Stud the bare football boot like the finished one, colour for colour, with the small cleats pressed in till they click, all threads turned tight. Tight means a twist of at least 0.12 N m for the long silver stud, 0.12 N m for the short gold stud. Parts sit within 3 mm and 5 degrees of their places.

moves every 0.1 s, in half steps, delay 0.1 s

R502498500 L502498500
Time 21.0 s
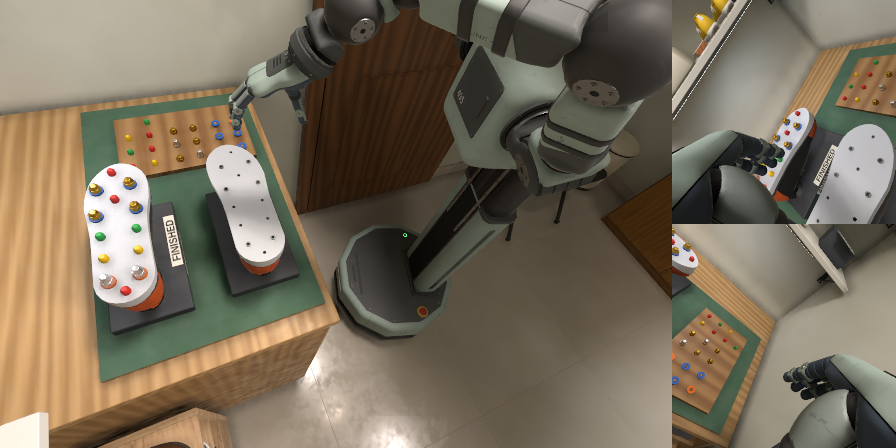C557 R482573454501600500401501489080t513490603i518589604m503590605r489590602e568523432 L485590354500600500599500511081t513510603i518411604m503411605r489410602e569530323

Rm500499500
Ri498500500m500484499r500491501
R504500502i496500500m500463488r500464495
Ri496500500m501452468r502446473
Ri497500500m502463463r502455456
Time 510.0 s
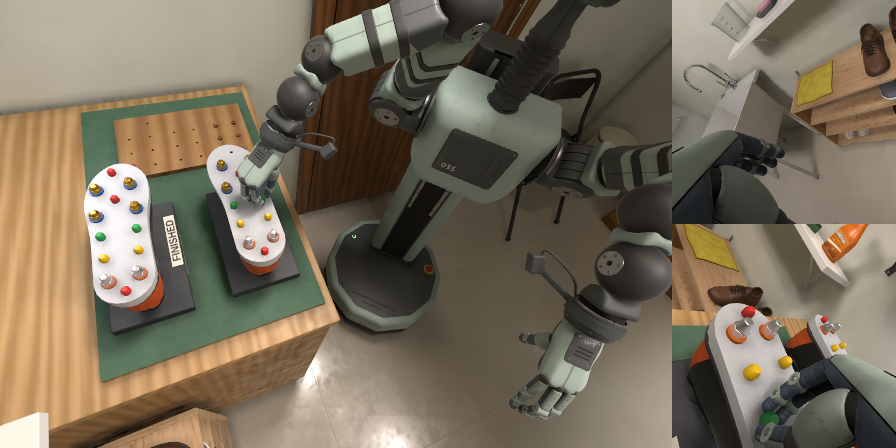C557 R481634347499600500433499426007t513526605i520545606m505546605r491535550e553550380 L586618269501600500537500593081t513510603i518411604m503411605r489410602e652558327

Rt499499500i500499500
Rt499499499i499500500m500502500
Rt500499499i499501500m500502500
R500502504t500497499i500504500m500504500
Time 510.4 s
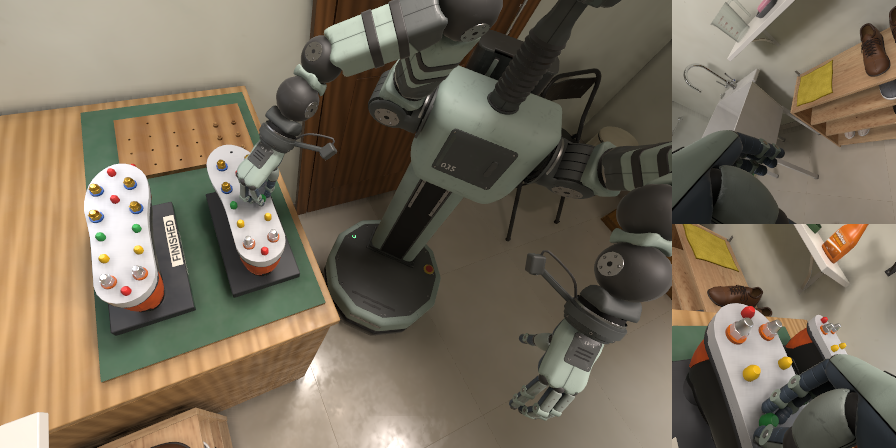C557 R481634346499600500433499426010t513523605i520545606m505547605r491535550e553550380 L586618269501600500537500593081t513510603i518411604m503411605r489410602e652558327

Rt500494500i500509500m500507500r500500502
Rt500493500i500515499m500508500r500499503
R500496502t500496500i500517498m500507500r500499504
R500492502t501500500i500515498
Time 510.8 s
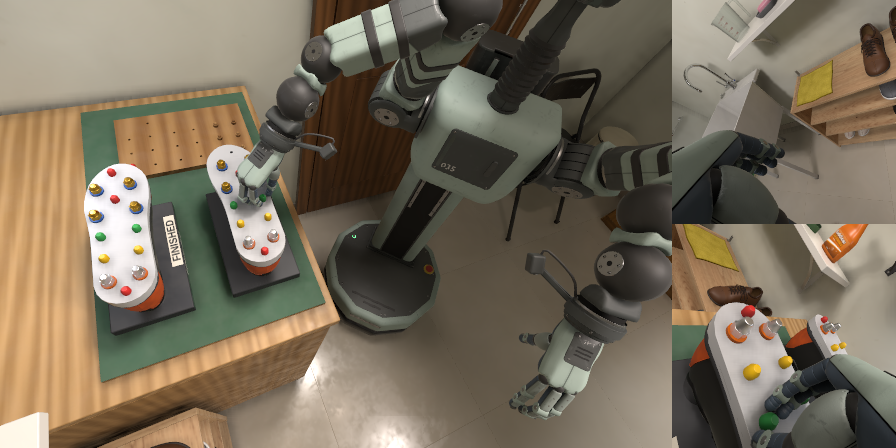C557 R481634347499600500433499426024t512518604i519554605m505555605r491534552e553550380 L586618269501600500537500593081t513510603i518411604m503411605r489410602e652558327

R500484502t500503500i500504499
R502480502i501497501r500500501
R502486502t500503500i501494501
hold
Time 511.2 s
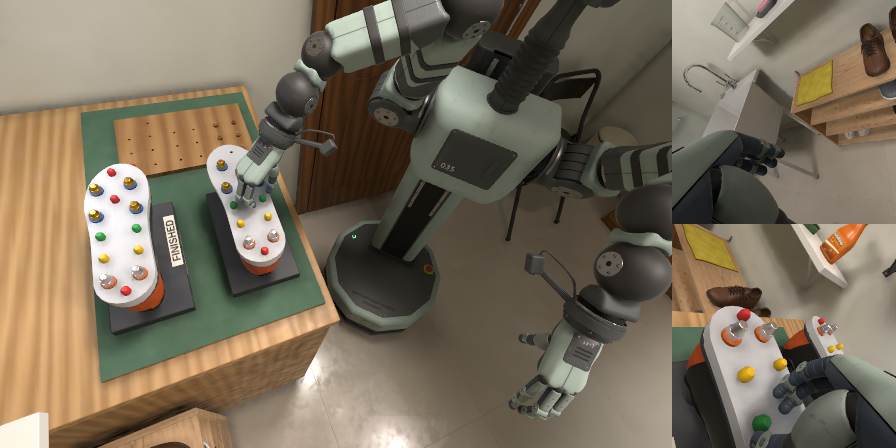C557 R481631346499600500433499425027t513519604i520561605m505558605r491534555e554549382 L586618269501600500537500593081t513510603i518411604m503411605r489410602e653558328

hold
hold
R498480504
R493462507
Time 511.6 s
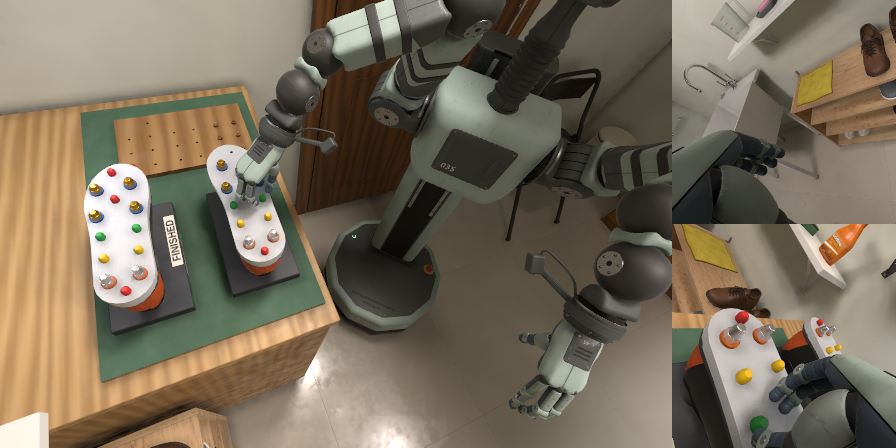C557 R480630346499600500433500425024t513521604i520558605m505558605r491534555e554549383 L586618269501600500537500593081t513510603i518411604m503411605r489410602e653558328

R469462519
R441472533
R417486543e422500506
R404498548e410512485
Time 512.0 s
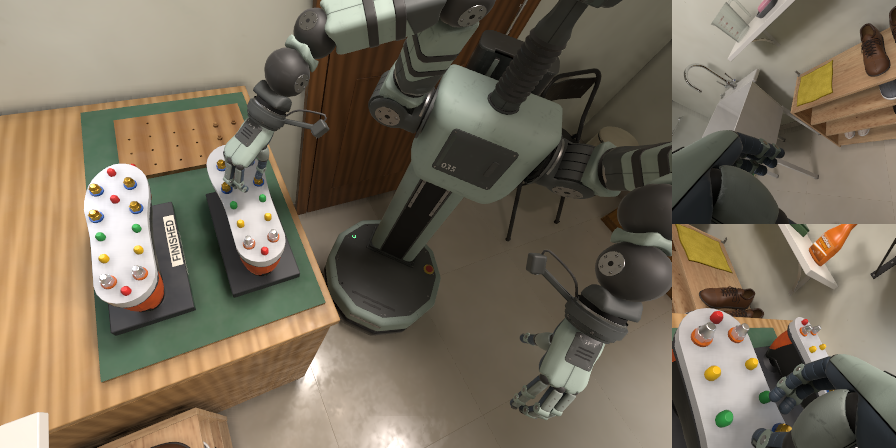C557 R471623351499600500433499426024t513521604i520558605m505558605r491534555e545547386 L586618269500600500537500593081t513510603i518411604m503411605r489410602e653558328

R400500549e405518490
R404498548500500500500e405518514
R404498552e406518532
R404498552
